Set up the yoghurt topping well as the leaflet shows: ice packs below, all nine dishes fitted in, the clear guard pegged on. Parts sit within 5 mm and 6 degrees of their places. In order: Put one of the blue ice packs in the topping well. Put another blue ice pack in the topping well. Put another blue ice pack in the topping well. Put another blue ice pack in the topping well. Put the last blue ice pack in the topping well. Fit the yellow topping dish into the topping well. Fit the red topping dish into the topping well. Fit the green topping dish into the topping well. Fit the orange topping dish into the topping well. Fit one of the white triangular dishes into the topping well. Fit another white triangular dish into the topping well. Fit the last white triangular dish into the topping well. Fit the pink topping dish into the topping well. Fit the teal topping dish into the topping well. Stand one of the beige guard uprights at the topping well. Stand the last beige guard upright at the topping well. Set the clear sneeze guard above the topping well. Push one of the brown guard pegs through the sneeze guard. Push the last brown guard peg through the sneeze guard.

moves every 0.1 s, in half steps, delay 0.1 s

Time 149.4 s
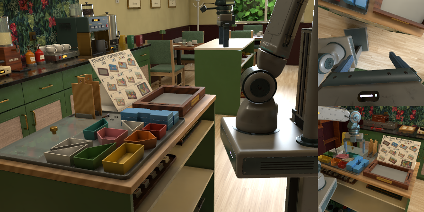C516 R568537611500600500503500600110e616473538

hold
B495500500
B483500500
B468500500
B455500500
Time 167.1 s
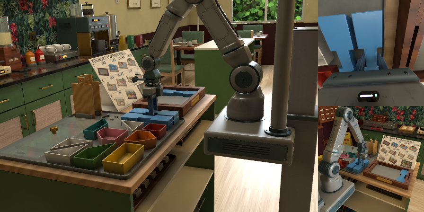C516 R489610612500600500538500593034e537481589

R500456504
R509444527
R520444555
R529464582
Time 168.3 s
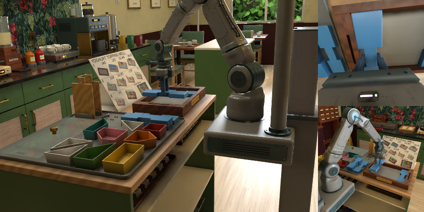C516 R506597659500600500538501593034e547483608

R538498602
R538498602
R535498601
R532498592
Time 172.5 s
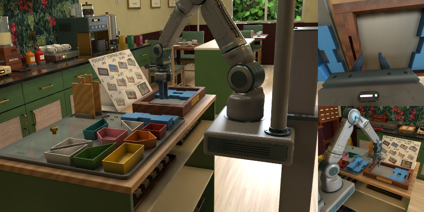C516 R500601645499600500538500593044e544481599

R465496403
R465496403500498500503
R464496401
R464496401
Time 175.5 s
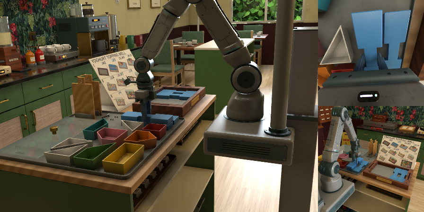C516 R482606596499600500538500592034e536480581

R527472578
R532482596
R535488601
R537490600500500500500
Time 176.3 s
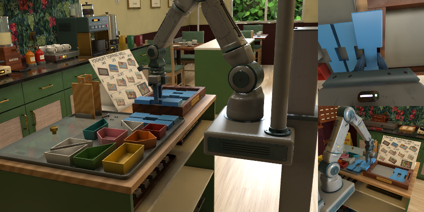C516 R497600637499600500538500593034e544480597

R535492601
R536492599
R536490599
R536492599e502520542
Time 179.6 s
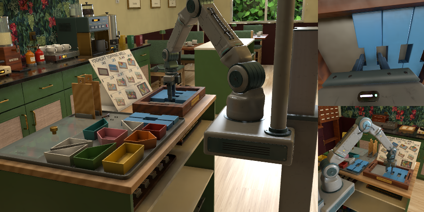C516 R513608681499600500538500592041e545492621

R474464424500500500503
R469480410
R468490404
R467494402
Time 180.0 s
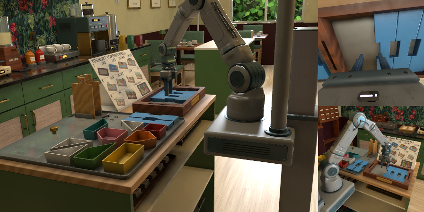C516 R507602665499600501538500592044e545485609

R466496400
R466496400
R466494400
R466494400
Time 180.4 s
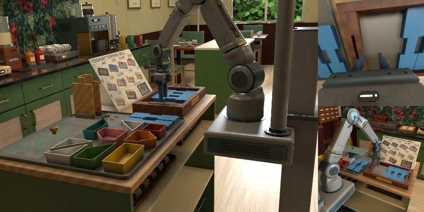C516 R499601643499600501538500592044e544480598

R467496402499500498503
R467498402
R471508409
R475524423
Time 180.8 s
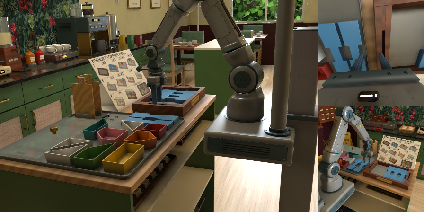C516 R492601622500600501538499592047e542478588

R481532447
R491532473
R497522490
R499510498
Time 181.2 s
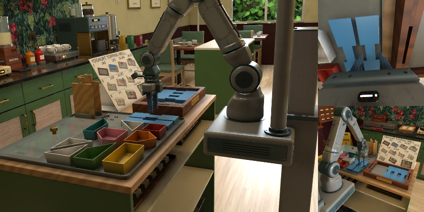C516 R489607612500600500538500592047e537481587

hold
hold
R500516500
R502532499
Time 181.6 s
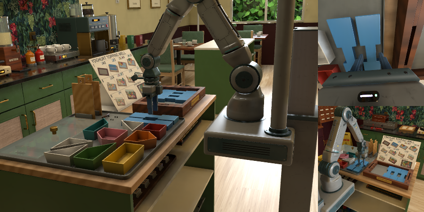C516 R488608612500600500538500592047e536481588

R500534500
R500528500
R500516500
R503506501
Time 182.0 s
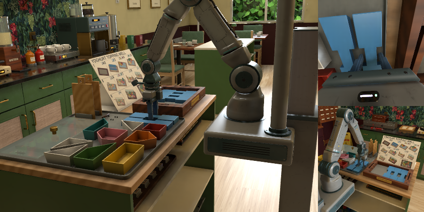C516 R488615612500600500538500592047e532484589

hold
R500500500
R500500500500500500476
R500500500
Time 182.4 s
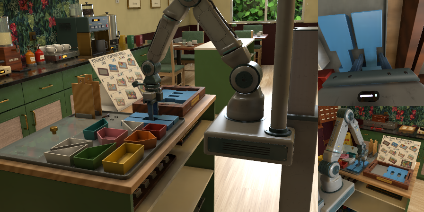C516 R489615612500600500538500592046e532484589

hold
hold
R500496500
R500480500
R499458503
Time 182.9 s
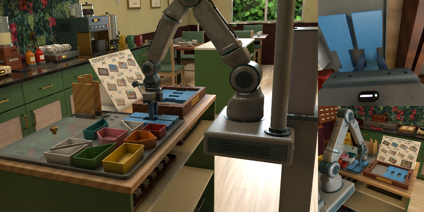C516 R489614612500600500538500592034e533483589

R505434513
R509422529
R516436557
R525462582
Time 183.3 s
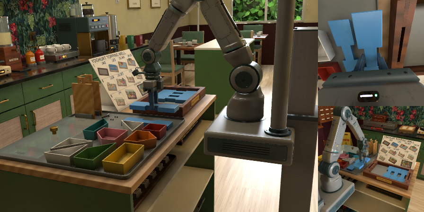C516 R491599618500600500538500592034e543478588

R530484595
R532494596
R532496596
R530496597501500502500
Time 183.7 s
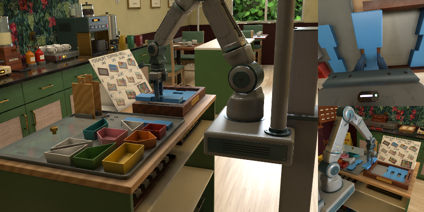C516 R498597639500600500538500592034e545479596

R531498599
R532498596
R528500584
R524502571
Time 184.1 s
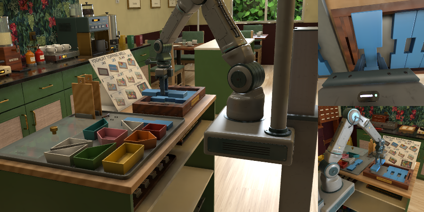C516 R504597659499600500538500592034e546483606

R515510546
R508516523
R501510506
hold
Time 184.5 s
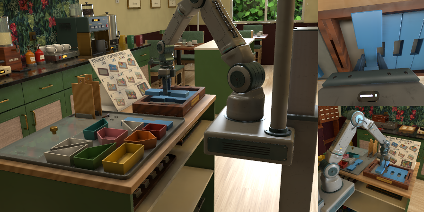C516 R506600666499600500538500592034e545485610

hold
hold
R500510500
R500522500499500498500
R500530500
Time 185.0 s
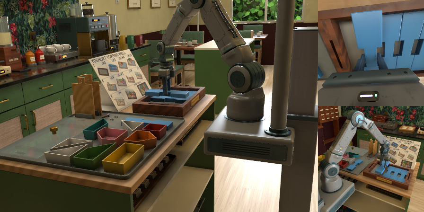C516 R506602666500600500538500592034e544487612

R500534500
R500534500
R500530500
R501524502
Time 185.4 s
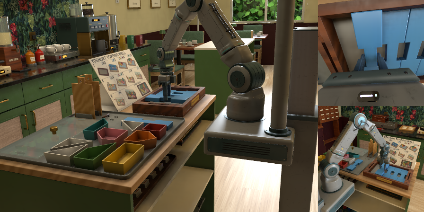C516 R506609666500600500538500592034e541490615

R501518502
R501510502
hold
hold
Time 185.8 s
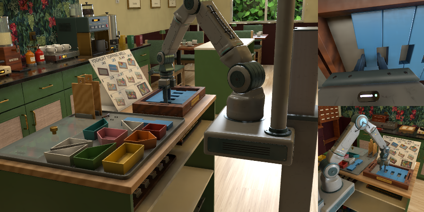C516 R506612667500600500538500592034e540491616

R500502500500500500510
R500502500500500500507
hold
hold
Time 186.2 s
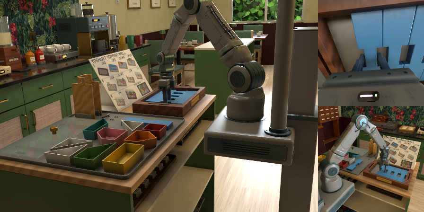C516 R506613667500600500538500592041e540491616

R501488497
R499468498
R492454481
R484452452
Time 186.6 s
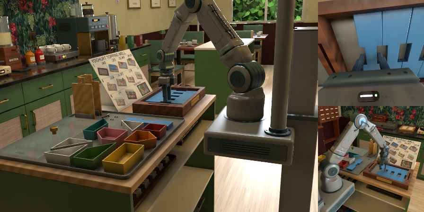C516 R506607665500600500538500592041e542488613

R474464424500500500503
R470480408
R467490402
R466492400
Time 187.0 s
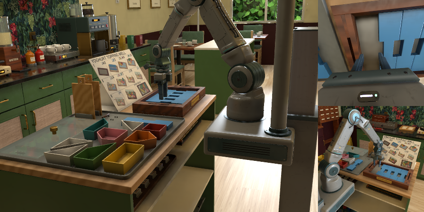C516 R499602646500600500538500592044e543482601

R465494399
R465494399
R466498400
R466502400
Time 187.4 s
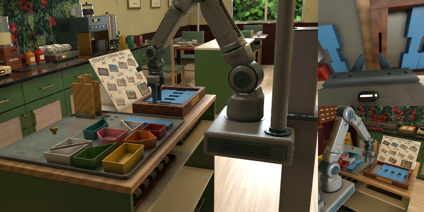C516 R492601624500600500538500592044e542479590

R467508402500500500503
R467512402
R469516406
R472518416498500501500
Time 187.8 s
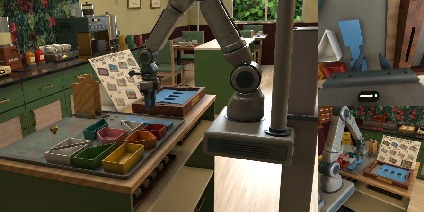C516 R484603603500600501538499592047e539479582

R479520439
R490522467
R496518488
hold
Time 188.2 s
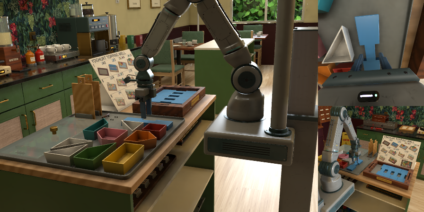C516 R481608594500600500538500592047e535481579

R500502500
hold
hold
R500516500
R499532498
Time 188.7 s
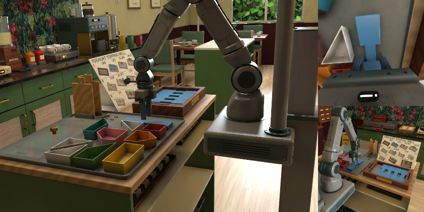C516 R481608594499600500538500592047e533482580

R499536498
R500528500
R501514502
R500506500
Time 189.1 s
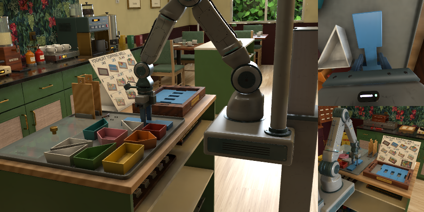C516 R481615594500600500538500592047e529484581

hold
hold
R500500500500500500476
hold
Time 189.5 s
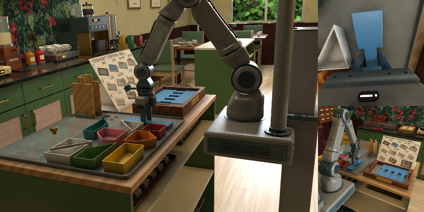C516 R481615594499600500538500592047e529485581

hold
hold
R500496500
R500480500
R501462506
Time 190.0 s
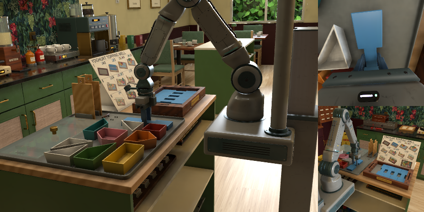C516 R481615594500600500538500592034e530484581

R509450529
R518448556
R526460579
R531476590
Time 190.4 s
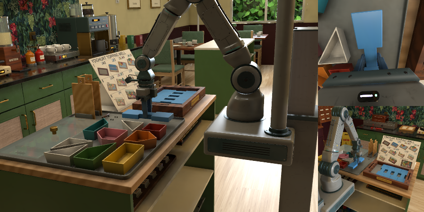C516 R484605602499600500538501592034e538479584

R531484594
R531486594
R530484592
R530484592
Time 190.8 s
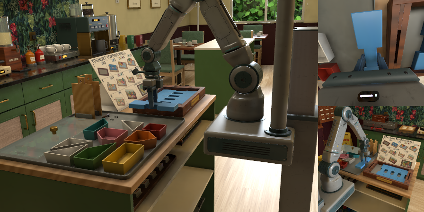C516 R491601623500600500538501592034e542479592

R531484594
R530486592
R527488583
R523492569
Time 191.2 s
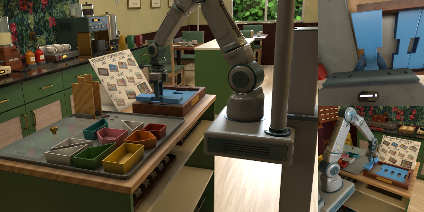C516 R497598643500600500538500592034e545481599

R514504544
R506514520
R501510506
R500502500
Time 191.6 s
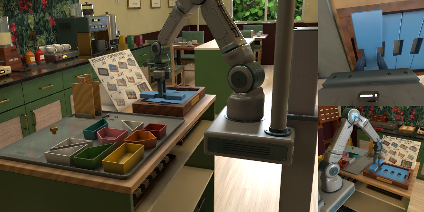C516 R500600651500600500538500592034e544483603

hold
hold
hold
R500508500
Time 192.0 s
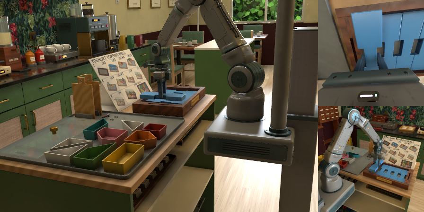C516 R500600651500600500538500592034e544483603

R500520500
R497530499
R499536498
R500536500
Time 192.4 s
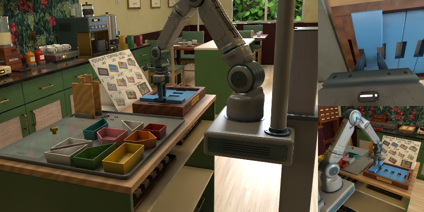C516 R500606651500600500538500592034e541485606

R501530502
R500524500
R501520497
R502512499
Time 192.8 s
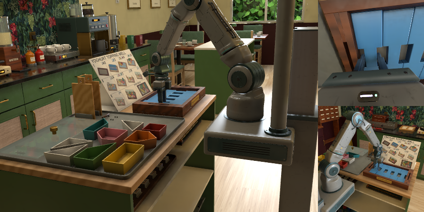C516 R500612651500600500538500592034e538488608

hold
hold
R500500500500500500510
R500500500500500500507
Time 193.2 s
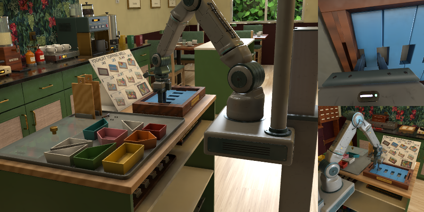C516 R500613651500600500538500592038e538488608

hold
hold
R500490500
R500468500
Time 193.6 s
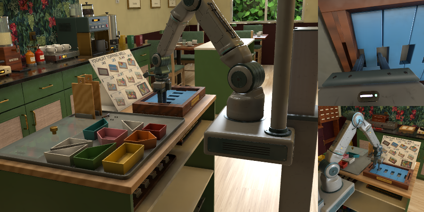C516 R500612651500600500538500592041e539488608

R496446488500496500500
R489432465500488500500
R481444438500480500497
R474472412498474501500
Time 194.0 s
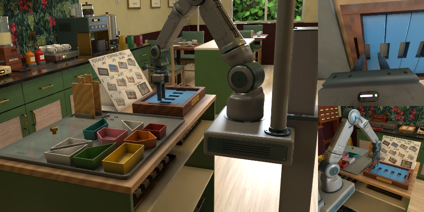C516 R498600644499600500531500595038e544481600

R469496399497468499500
R469502394497466499500
R470500391498466501496
R470500391496466502500
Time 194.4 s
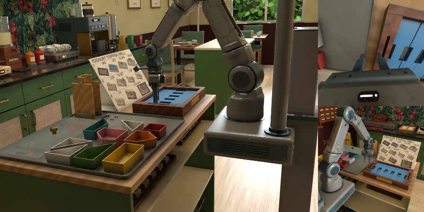C516 R491599621500600499506501600034e545478592

R469500394496468500500
R468500395497468499500
R469500394497466499496
R471502393497466499500
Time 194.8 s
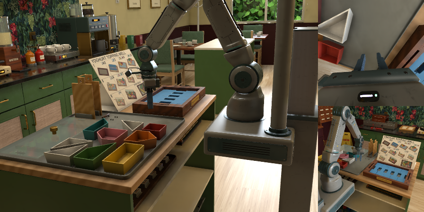C516 R484599598500600497481503598030e543478585

R469502394497468499500
R469500394497468499500
R469500394497466499496
R469500394497466499500
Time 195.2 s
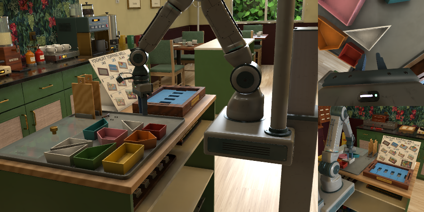C516 R477599575502600496457505590026e538479579

R469502394497466499500
R469502394497468499500
R469500394497468499495e467518463
R469500394497466499500
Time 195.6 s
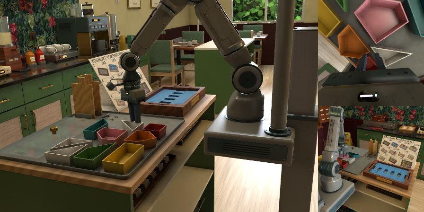C516 R471600551504600495436506577021e531483572

R469502394497466499500
R469502394497468499500
R469500394497468499496
R470502396497466499500
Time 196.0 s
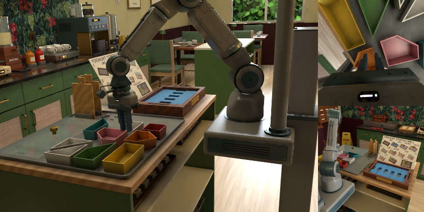C516 R464600528507600495419508558017e522489563

R470502400497468499500
R472502408500472500500
R481508429500478500500
R490518460498486501500
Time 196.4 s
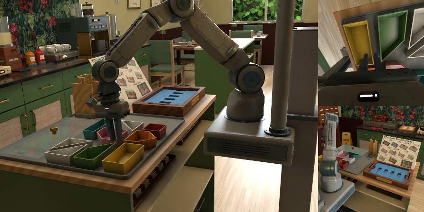C516 R458601509509600497409509540017e514497554

R497518486
R498508496
R500502500500500500500
hold
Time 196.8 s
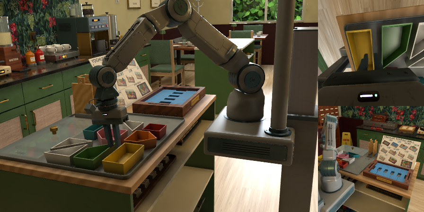C516 R458603507508600496408509538017e513499553

hold
hold
R500518500
R499536498
R499540498
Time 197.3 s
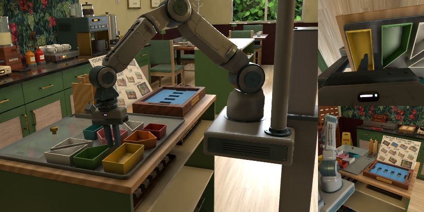C516 R458606507508600496408509538017e511501553

R500532500
R503518501
hold
R500500500
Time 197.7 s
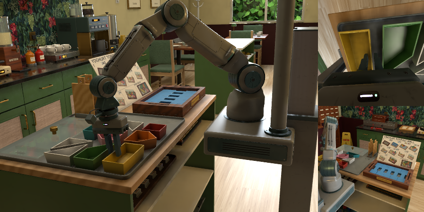C516 R458611507508600496408509538017e510503552

R500500500502500499483
hold
hold
hold
